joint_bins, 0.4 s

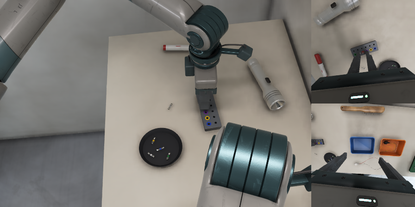R joints 111 7 -85 77 -71 102 -107, 601 50 1092, 0 0 -100, 0 -100 0, 128. L joints 118 60 -124 102 102 -79 37, 579 428 898, 0 0 -100, 0 -100 0, 22. Torso joints 605. Camera 550 -92 1681, -10 55 -83, 99 3 -10

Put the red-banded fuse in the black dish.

128 128 128 128 128 128 128 255 115 130 140 128 121 126 130 44 128
